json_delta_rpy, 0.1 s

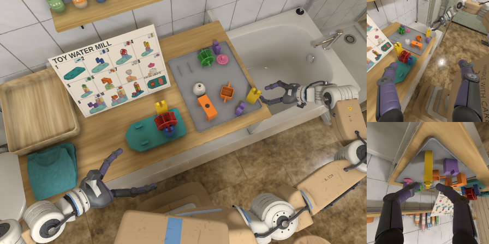R 419 -560 972, 56 43 -71, -60 80 0, 34, tips 0 -26 146, 0 25 147. L 275 14 1215, 25 -82 -52, -89 -40 21, 126, tips 0 75 146, 0 -74 147. Base. Camera 141 -80 1880, 30 -12 -95, -37 -93 0

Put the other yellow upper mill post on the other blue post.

{"right": {"position": {"x": 2.2, "y": 2.0, "z": -4.0}}}
